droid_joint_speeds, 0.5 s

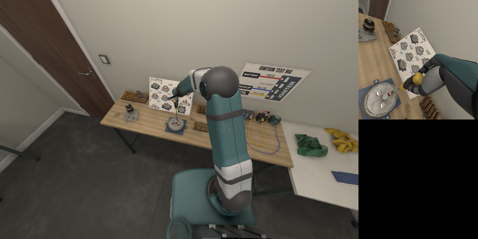R joints -18 36 99 8 1, 643 210 285, 0 1 -100, 95 30 0, 13, tips 15 25 124, 15 66 125, 6 40 64. Torso joints 833. Base. Head 1 54. Camera 13 174 925, 59 1 -81, 2 -100 0

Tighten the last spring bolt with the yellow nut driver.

[-0.02, -0.01, 0.01, -0.01, -0.35, 1.00, 0.000, 0.000, 0.000, 0.000, 0.000, 0.000, 0.000, 0.000, 0.000, 0.000, 0.000, 0.000, 0.000, 0.00, 0.00]
